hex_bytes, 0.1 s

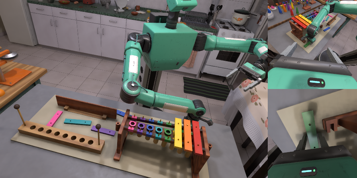R 400 787 647, 0 100 0, -29 0 -96, 44. L 603 453 734, -76 58 -29, -36 0 93, 110. Base. Camera 811, 6 60 80, 100 -10 0

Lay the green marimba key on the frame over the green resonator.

800800800800800800C8A800800800800800800000800800800
